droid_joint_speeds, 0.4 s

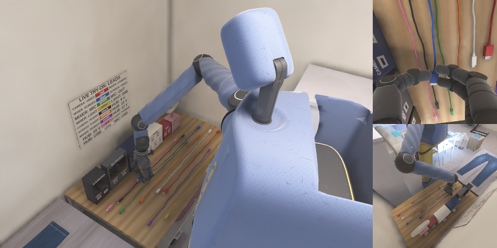R joints 70 63 -108 108 -54 -17 -21, 570 -416 46, 2 7 -100, -87 48 2, 9, tips 0 -19 159, 15 9 160, -15 16 161. Torso joints 914. Base. Camera 96 514 1234, 19 -76 -61, -96 -28 4

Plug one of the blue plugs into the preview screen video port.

[-0.04, -0.05, 0.06, 0.00, 0.05, -0.02, 0.70, 1.00, 0.000, 0.003, 0.001, 0.000, 0.000, 0.000, 0.000, 0.000, 0.000, 0.000, 0.000, 0.000, 0.000]
